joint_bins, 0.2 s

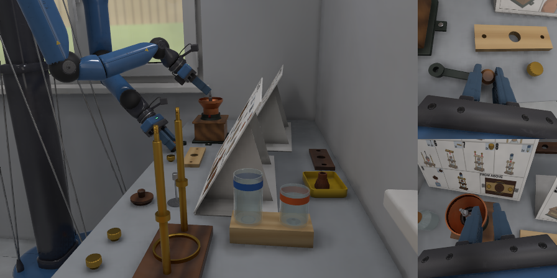R joints -44 8 96 -20 -62 -153, 525 113 206, 69 23 -69, 32 -95 1, 22. L joints -46 -10 83 -40 -42 -119, 421 -2 28, 70 -11 -70, -15 -99 0, 23. Torso joints 771. Base. Camera 774 -1148 397, -18 94 -28, 98 18 -3

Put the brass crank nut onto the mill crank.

138 122 155 143 90 118 114 128 128 128 128 128 128 0 128 128 128 128
